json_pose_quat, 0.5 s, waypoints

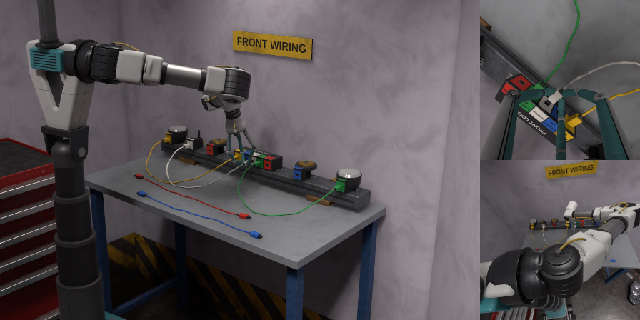R 602 -337 100, 24 -9 -97, -4 99 -10, 13, tips 0 -17 199, 7 7 197, -9 9 198. Base. Camera -1344 -1517 885, 81 50 -32, 52 -85 0
{"arm": {"position": [0.602, -0.337, 0.100], "rotation": [0.117, -0.024, 0.992, -0.049], "gripper": 0.013, "thumb": [0.000, -0.017, 0.199], "index": [0.007, 0.007, 0.197], "middle": [-0.009, 0.009, 0.198]}, "base": [0.000, 0.000, 0.000]}

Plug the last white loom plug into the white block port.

{"arm": {"position": [0.617, -0.339, 0.100], "rotation": [0.119, -0.019, 0.992, -0.049], "gripper": 0.000, "thumb": [0.000, -0.003, 0.194], "index": [-0.004, -0.003, 0.192], "middle": [0.003, -0.002, 0.193]}}
